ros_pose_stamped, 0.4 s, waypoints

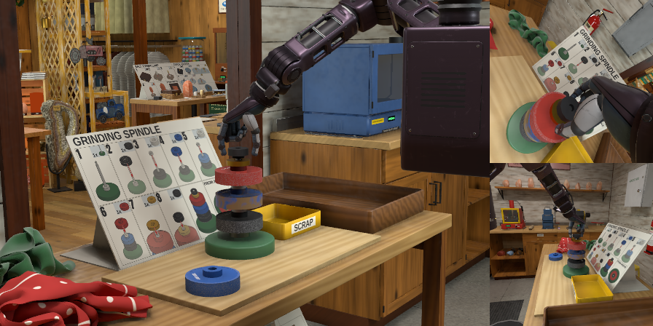R 540 -131 1087, -1 0 -100, 96 27 -1, 37, tips 13 5 104, 13 73 105, 5 37 62, -8 34 55, -18 33 50. Base. Camera -282 1151 1325, 53 -83 -17, -85 -53 -2
pose: {position: {x: 0.5404, y: -0.1305, z: 1.0872}, orientation: {x: -0.603, y: -0.798, z: 0.003, w: 0.004}}
gripper: {position: 0.0366}
thumb: {thumb_x: 0.0128, thumb_y: 0.0055, thumb_z: 0.1043}
index: {index_x: 0.0128, index_y: 0.0728, index_z: 0.1052}
middle: {middle_x: 0.0053, middle_y: 0.0366, middle_z: 0.0621}
ring: {ring_x: -0.0082, ring_y: 0.0340, ring_z: 0.0554}
little: {little_x: -0.0178, little_y: 0.0325, little_z: 0.0498}
base: {forward: 0.0000, left: 0.0000, turn_left: 0.000}

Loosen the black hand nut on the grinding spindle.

pose: {position: {x: 0.5421, y: -0.1301, z: 1.0877}, orientation: {x: -0.884, y: -0.468, z: 0.003, w: 0.004}}
gripper: {position: 0.0379}
thumb: {thumb_x: 0.0136, thumb_y: 0.0047, thumb_z: 0.1042}
index: {index_x: 0.0128, index_y: 0.0736, index_z: 0.1052}
middle: {middle_x: 0.0053, middle_y: 0.0368, middle_z: 0.0611}
ring: {ring_x: -0.0083, ring_y: 0.0339, ring_z: 0.0552}
little: {little_x: -0.0173, little_y: 0.0325, little_z: 0.0497}
base: {forward: 0.0001, left: 0.0001, turn_left: 0.000}
